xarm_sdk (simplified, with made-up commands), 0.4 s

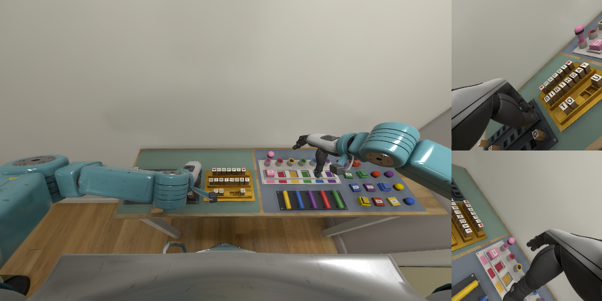R 399 -272 202, 0 -1 -100, 96 30 0, 96, tips 15 -12 123, 21 106 124, 4 106 125. L 347 100 129, 0 0 -100, -100 -1 0, 0, tips 15 -39 125, 18 -50 125, 7 -43 73. Base. Head 0 53. Camera 115 0 624, 61 0 -80, 0 -100 0
right.set_servo_cartesian([398.7, -271.9, 201.7, 179.9, 0.3, 107.2])
right.set_gripper_position(850)
right.move_thumb(15.0, -12.0, 123.1)
right.move_index(21.2, 105.6, 124.3)
right.move_middle(4.0, 106.3, 125.3)
left.set_servo_cartesian([347.3, 99.6, 128.7, 179.9, -0.2, -89.6])
left.set_gripper_position(0)
left.move_thumb(14.6, -38.5, 124.7)
left.move_index(17.6, -50.2, 125.2)
left.move_middle(6.6, -43.2, 72.7)
base.move(0.0, 0.0, 0.0)
head.move(0.1, 52.7)

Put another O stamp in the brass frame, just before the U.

left.set_servo_cartesian([345.2, 146.9, 122.2, 179.9, -0.2, -89.7])
left.set_gripper_position(120)
left.move_thumb(14.6, -26.0, 124.4)
left.move_index(15.3, -68.6, 126.5)
left.move_middle(6.6, -43.2, 73.7)
